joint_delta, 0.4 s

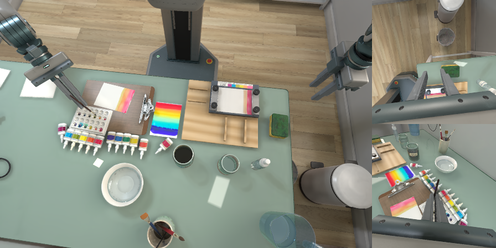R joints 108 67 -108 119 -90 42 7, 625 -261 150, 48 49 -73, 71 -70 0, 5. L joints 132 77 -122 103 -79 97 -64, 496 543 178, 0 0 -100, 100 4 0, 40. Torso joints 553. Base. Camera 863 145 770, -31 -5 -95, -12 99 -1

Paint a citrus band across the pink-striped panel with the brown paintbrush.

R528382523520513518565495 L497501499501498496500500 T503 B500500500
